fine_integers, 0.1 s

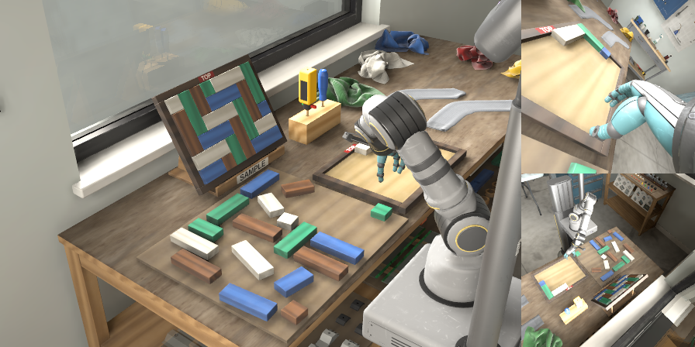R 366 -256 83, 2 -2 -100, -15 -99 2, 52, tips 13 7 105, 17 71 105, 3 72 105. Base. Camera -294 1040 959, 55 -65 -52, -78 -63 -3
36552,-25616,8267,31161,-2288,265,5178,1279,733,10456,1743,7132,10526,332,7210,10478,0,0,0

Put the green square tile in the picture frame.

34128,-18913,7655,31413,-90,-48,5221,1252,744,10455,1738,7113,10526,329,7217,10474,1,8,0
